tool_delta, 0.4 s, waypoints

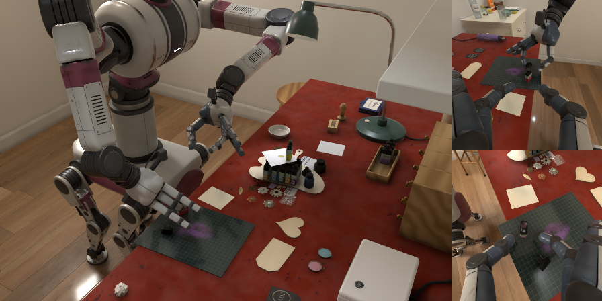R -135 717 863, 56 76 34, 62 -10 -78, 41, tips 0 -30 145, 23 100 131, 0 29 146, -23 100 131. L -63 640 1001, -32 42 -85, -92 7 38, 39, tips 0 29 145, 23 -102 129, 0 -28 147, -23 -102 129. Camera 778, 0 55 84, 100 0 0

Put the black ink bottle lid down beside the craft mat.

R491513480513483476501t500500500i500503497m500500500r500503497 L500500500500500500501t500500500i500500500m500500500r500500500
